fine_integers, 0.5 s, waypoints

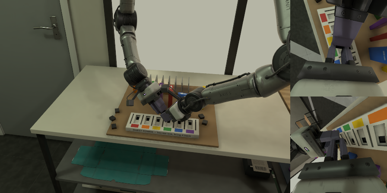R 195 -9 115, 0 71 -71, 0 -71 -71, 11. L 196 20 95, 0 -70 -71, -100 0 0, 19. Base. Camera 887 405 692, -69 -49 -54, -57 82 -1
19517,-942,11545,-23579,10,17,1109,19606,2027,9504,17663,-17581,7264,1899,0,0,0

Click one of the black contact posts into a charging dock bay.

19515,-1006,11518,-23599,38,-5,0,19667,2077,9489,17659,-17578,7270,3199,2,5,2
